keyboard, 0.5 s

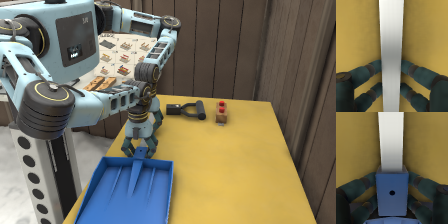R -90 533 745, 0 100 0, 99 0 -10, 31, tips 19 -23 130, 19 24 131, -19 24 131, -19 -23 131. L -72 530 913, 0 100 1, 99 0 -10, 17, tips 19 15 129, 19 -17 130, -19 -17 130, -19 16 130. Base. Camera 1409, 0 45 89, 100 0 0

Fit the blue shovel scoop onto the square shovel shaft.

R> x15 L> f2 w2 z8 thumb 0 34 17 index 0 -51 38 middle 0 -50 37 ring 0 48 34
